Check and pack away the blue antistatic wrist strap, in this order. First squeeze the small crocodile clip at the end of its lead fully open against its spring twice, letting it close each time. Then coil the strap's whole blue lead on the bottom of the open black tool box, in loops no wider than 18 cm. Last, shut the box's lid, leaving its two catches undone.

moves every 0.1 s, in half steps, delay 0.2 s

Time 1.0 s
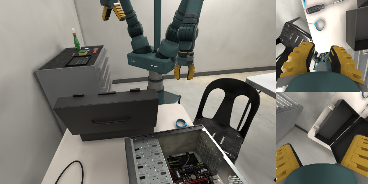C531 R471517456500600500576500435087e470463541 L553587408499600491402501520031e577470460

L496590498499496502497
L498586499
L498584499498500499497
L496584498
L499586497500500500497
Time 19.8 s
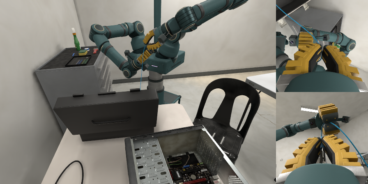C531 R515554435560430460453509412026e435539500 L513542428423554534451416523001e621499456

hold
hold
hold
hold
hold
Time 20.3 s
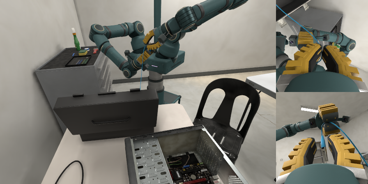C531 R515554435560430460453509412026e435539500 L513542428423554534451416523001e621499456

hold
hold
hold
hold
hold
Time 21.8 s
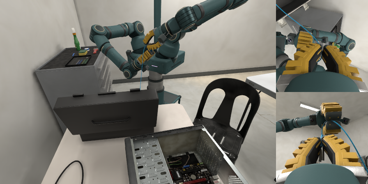C531 R516555435560431461444499417000e435540499 L513542428423554534451416523001e621499456

hold
hold
R500500500500500500526
hold
hold
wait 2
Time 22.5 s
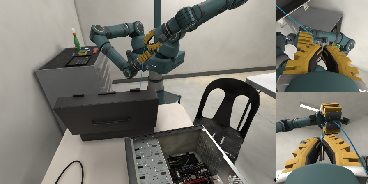C531 R516555435560431461444499417026e435540499 L513542428423554534451416523001e621499456

hold
hold
hold
hold
hold
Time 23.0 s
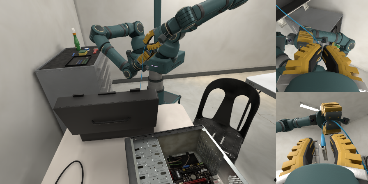C531 R516555435560431461444499417034e435540499 L513542428423554534451416523001e621499456

R488514508
R467538521
R449550533
R443548537
R441538538504502502500 L501492492508488490500
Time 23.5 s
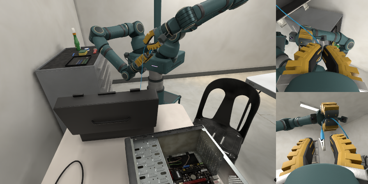C531 R509562439560431460444499417034e431543503 L513542428423554534451416523001e621499456

R440524540510508506500 L503480477522468473500
R430512547518512510500e453456560 L502472470530454459500
R414510555521512511500e452442573 L500468470531446457500
R405508560523514512500 L502470468530444460500
R402506563525514513500 L506470466528440460500
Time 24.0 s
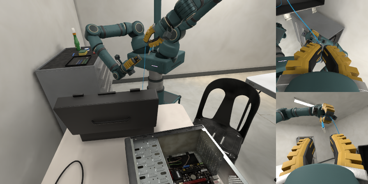C531 R490568451561440448438505422034e420536517 L513537422430568523429431488001e609481464

R402506563524514510500 L503470467523438462500
R402506563524514510500 L503470467520436463500
R405506562523514512500 L503470467518436467500
R405506560523514512500 L506470466514432471500
R403508561523514512500 L506470466509428473500
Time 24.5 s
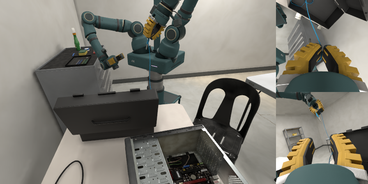C531 R461570470557464426425515435034e412518543 L515528412452587502438467429001e588465477

R402506563523514512500 L502470468506428474500
R400506562524514510500 L503468467505426478500
R404508559524514510500 L505470463503424484500
R403508561523514512500 L504470465499424487500
R400506562523514512500 L503468467496424488500
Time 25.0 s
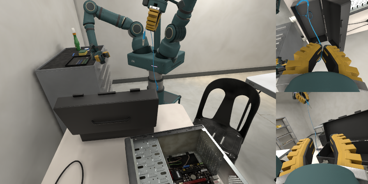C531 R434572488548488413416520450034e416502562 L516519403476595481494479402001e585465474

R423504548518510508500 L502476475497440492500
R465502522509506504500 L502490486499470497500
hold
hold
L499500502498500499500
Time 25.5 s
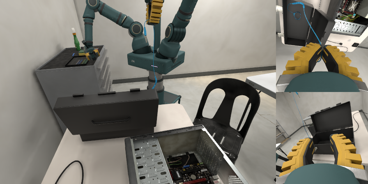C531 R421573496543500410412521458034e419496569 L517515398489596474526478406001e583467469

hold
hold
L500500500
hold
hold
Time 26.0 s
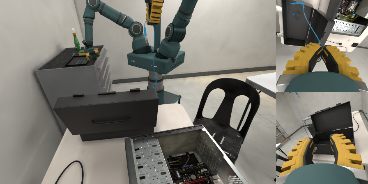C531 R422573496543500410412521458034e419496569 L517515398489596473526477406001e583467469

hold
hold
hold
hold
hold
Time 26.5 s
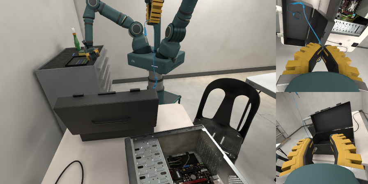C531 R422573496543500410412521458034e419496569 L516515398489596473526477406001e583467469

hold
hold
hold
hold
hold
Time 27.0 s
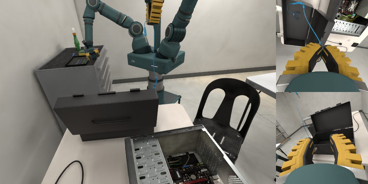C531 R422573496543500410412521458034e419496569 L516515398489596473526477406001e583467469

L473518467499530493500e501536435
L442536437495560485500e488568384
R498502495 L424550429494570484500e466578384
L413548444494570484500e450574403
L407542468491570485500e438566420
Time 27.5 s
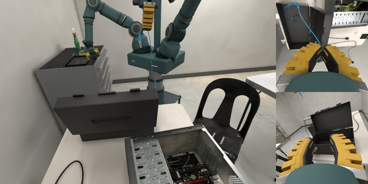C531 R422573495543500410412521458034e419496568 L506522388488596475490474404001e580478451

L405542479491572485500e433560437
L404544490491572485500e431554452
L407542504490570487500e435546464
L410540523490572487500
L414540535490574487500
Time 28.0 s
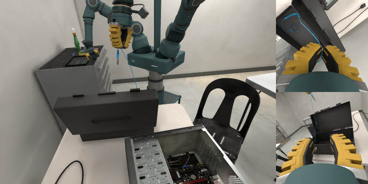C531 R421573496543500410412521458034e419496568 L478535384485596477425474439001e562494434

L420540545492572488500
L429538555491568490500e463526489
L439538568489570489500e472524490
L449538574489570489500
L462540580491570490500
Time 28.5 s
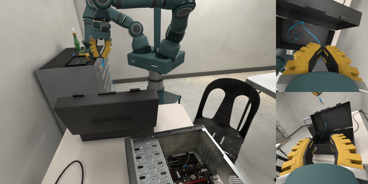C531 R421573496543500410412521458034e419496568 L460544397482596480402481496001e550502431

L475538585491570490500
L489538589489570489500e504508495
L501538590489570489500e509508493
L516540587489570489500e519504495
L529542586489570489500e526502496
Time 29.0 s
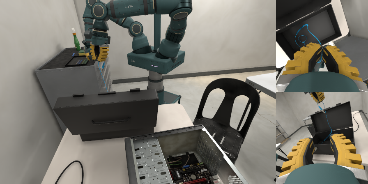C531 R421573496543500410412521458034e419496568 L454555420480596483420494560001e549504430

L546542582489570489500e535500495
L559542577488570488500e541498495
L570542566487570490500e547500496
L578542557488570488500e555500497
L585544540488564488500e561500500
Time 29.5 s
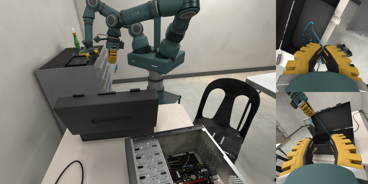C531 R421573496543500410412521458034e419496568 L470568443479597485483511598001e559504429

L593544526488560488500e568500503
L598544511487558486500e576500506
L600546494487556486500e578500511
L599548476487556484500e583504513
L591544460487554484500e580506516
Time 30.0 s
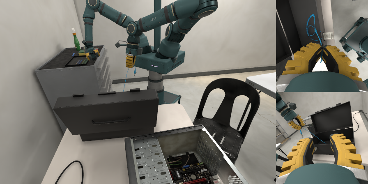C531 R421573496543500410412521458034e419496568 L494579447481597484535522591001e578504430

L582548443487552484500e571510517
L570550432488552482500e558516511
L549552421490550483500e537528500
L533556412492550484500e519538491
L512560410493550486500e502548479
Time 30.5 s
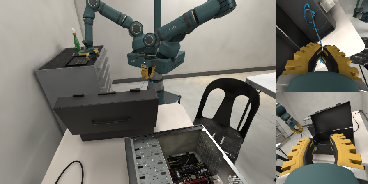C531 R421573496543500410412521458034e419496568 L514593431487597481577522560001e595508433

L493562413495552487500
L474564422493560486500
L458564439493566486500e452560465
L443566461493572486500e441566464
L437566480494572489500
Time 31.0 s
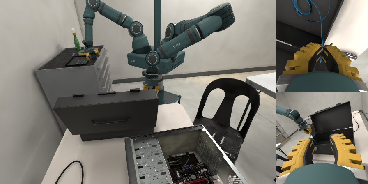C531 R421573496543500410412521458034e419496568 L511610410490598482599512510001e590523425

L434564487496572490500
L431562488494572489500e431552479
L435564490494572489500e433552485
L438566492495568491500e433554489
L440574494496552494500e436562493
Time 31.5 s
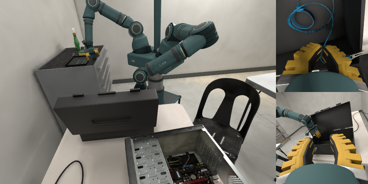C531 R421573496543500410412521458034e419496568 L494628405490598484583500444001e572538419

Re498502499 L442580498498536495500e435568499
L463556500499518497500
hold
hold
hold
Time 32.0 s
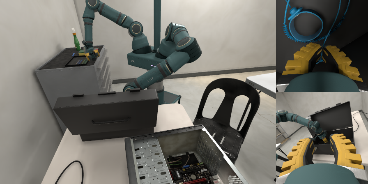C531 R421573496543500410412521458034e419496568 L483643404489598486564496423001e560551419

hold
hold
L500500500
hold
hold
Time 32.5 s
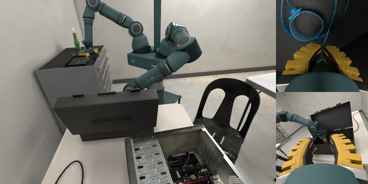C531 R421573496543500410412521458034e419496568 L483643404489598486564496423001e560550419

hold
hold
L500500500500500500530
hold
hold
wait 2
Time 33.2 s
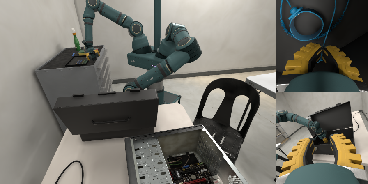C531 R421573496543500410412521458034e419496568 L483643404489598486564496423005e560550419

hold
hold
hold
hold
hold
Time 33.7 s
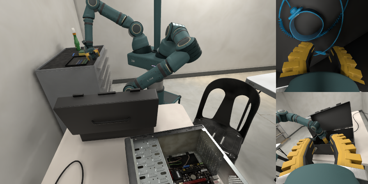C531 R421573496543500410412521458034e419496568 L483643404489598486564496423032e560550419

L501488503
L504462506
L506436507
L504422506e517450501
L502412505e518444503
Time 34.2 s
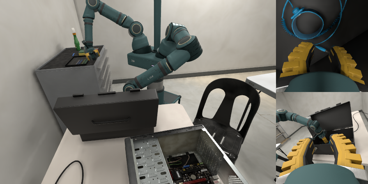C531 R421573496543500410412521458034e419496568 L484638405489598486564496423032e561544418

L503406503e519440506
L503400503e518434510
L503398503e519434512
L501420503e515450511
L500458500
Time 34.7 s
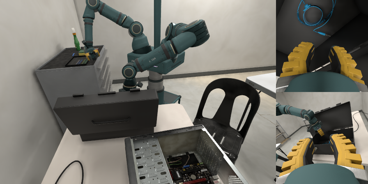C531 R421573496543500410412521458034e419496568 L485612406489598485564496423032e567527420

L500492500
hold
hold
L493500501500468504494
L486502503501436509490
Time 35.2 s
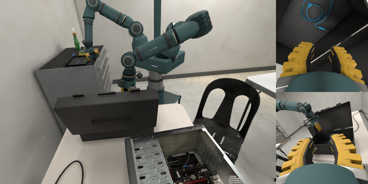C531 R421573496543500410412521458034e419496568 L485604406489598486564496423032e568524421

L483502504502424512500e478500500
L483502504501424513486e483504499
L484502502499424513500e478502500
L483504504500424511491e477504499
L483506504500424511500e475508498
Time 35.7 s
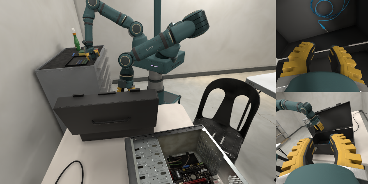C531 R421573496543500410412521458034e419496568 L481604407490597480596504473021e563523421

L483510504500424511494e472510499
L484514502498422514500e472512499
L482518501497424518496e475516498
L482522501497426518500e475518498
L482526501494426519497e475522498
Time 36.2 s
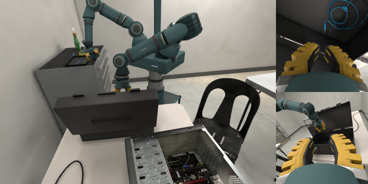C531 R421573496543500410412521458034e419496568 L476607408495596474588516544011e555527421

L480530500491426520500e475528498
L480534500493426521500e470534498
L481538499493426521500e468538499
L485542494492430518492e470544500
L487552490493440517500
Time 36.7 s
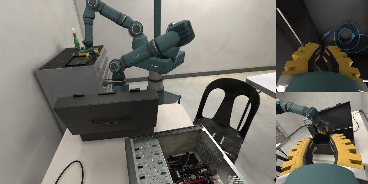C531 R421573496543500410412521458034e419496568 L471615408498594466535532588007e548535420

L489560485496456514500
L495572476499476508500
L500582470499492502500e488560504
L501586466e487566505
L502582468
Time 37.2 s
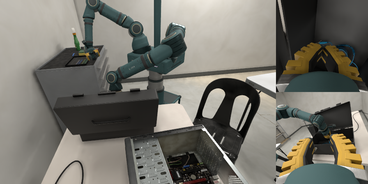C531 R421573496543500410412521458034e419496568 L468634402503593463493537593000e541549421

L501548481
hold
hold
hold
L501512492
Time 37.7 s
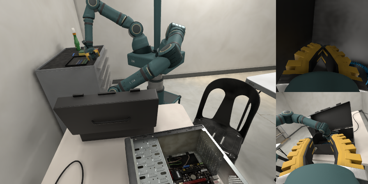C531 R421573496543500410412521458034e419496569 L469646398503593463493537593000e540557422

L504522484
L507526483
L511522485
L518512493
L526504500
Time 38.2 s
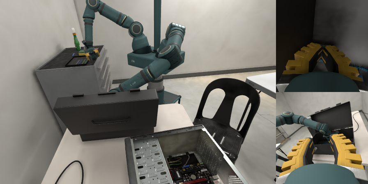C531 R421573496543500410412521458034e419496569 L470650395503593463493537593000e540560423

L532502507
L530502511e531498493
L530502512
L528502512
L528502512
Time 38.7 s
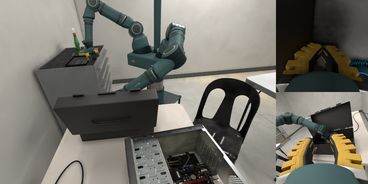C531 R421573496543500410412521458034e419496568 L477651396503593463493537592000e546559421

L525502513
L516502509
hold
hold
hold
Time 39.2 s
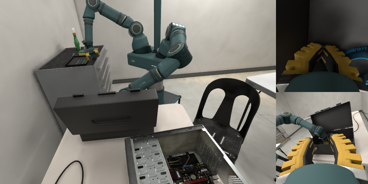C531 R421573496543500410412521458034e419496568 L482651399503593463493537592000e550557420

L494486500
L488468502
L486438507e502462496
Re499500502 L491414511500500500510e513446495
Re502498494 L494400510e514434497
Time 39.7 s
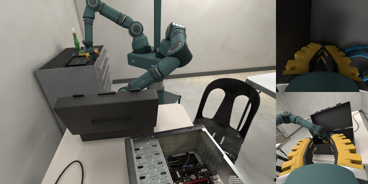C531 R421573496543500410412521458034e419496568 L481644400503593463493537593000e550553420

L494398508500500500525e509434499
L491392507e512430503
L491384507500500500534e510426506
L491382507e509426510
L489380506498500499515e507426514
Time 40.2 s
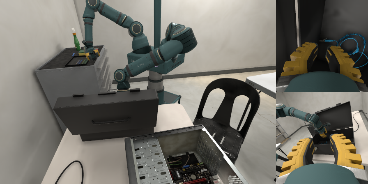C531 R421573496543500410412521458034e419496568 L479618402502593462493538592033e554533420

L489380506e506432516
L490380504501500498520e507434518
L490382502501500498500e502438520
L489384495498500499513e504442521
L488404467e498464514
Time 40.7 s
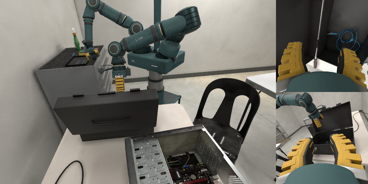C531 R421573496543500410412521458034e419496568 L476581404503592462493538592078e556514424

L489426433
L493468404
L496506386
L496526381e470554483
L497530388
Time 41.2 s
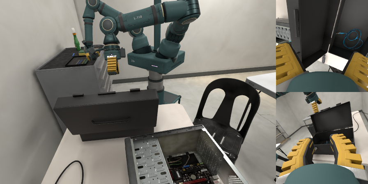C531 R421573496543500410412521458034e419496568 L474566384503592462493538592087e553512426

L500520433
hold
L500500500
L500502500
L499508497
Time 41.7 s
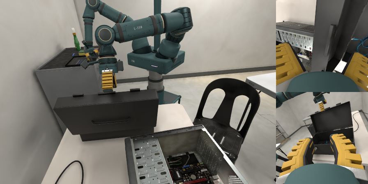C531 R421573496543500410412521458034e419496568 L473569369503592461493539592087e548519424

L500528489
L501550481
L502554479
L501548483
L500538485
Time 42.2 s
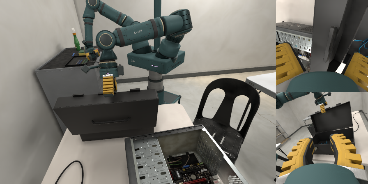C531 R421573496543500410412521458034e419496568 L473578366503592461493539592087e547524423

L500530489500500500478
L501518492e499516497
Le503508499
L500500500
hold
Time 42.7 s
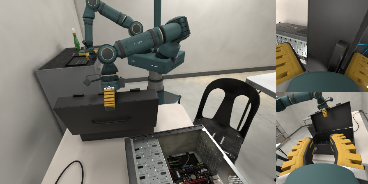C531 R421573496543500410412521458034e419496568 L473585363503592461493539592082e546529422

hold
hold
hold
L497486538
L494474576
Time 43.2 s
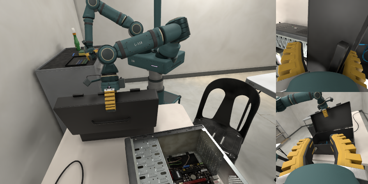C531 R421573496543500410412521458034e419496568 L473585363503592461493539592066e546528422

L493474595e528462505
L493486595498500499500e520472504
L494498593496500498507e513474505
L494508593494500500500e503476508
L493520588484500497500e492482508
